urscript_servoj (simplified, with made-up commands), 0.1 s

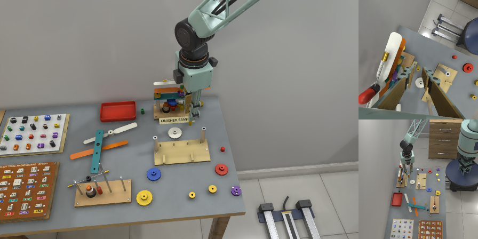R joints 82 53 88 0 39 114, 158 -866 77, 0 0 -100, 26 97 0, 28. Torso joints 155. Base. Camera 600 -331 879, -37 -51 -78, -81 58 1
servoj([1.4233, 0.9309, 1.5371, -0.0026, 0.6779, 1.9831])
rq_move(214)
set_torso([0.155])
set_base([0.000, 0.000, 0.0000])

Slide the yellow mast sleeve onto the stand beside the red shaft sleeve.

servoj([1.4233, 0.9495, 1.5394, -0.0026, 0.6556, 1.9831])
set_base([0.000, 0.000, 0.0003])
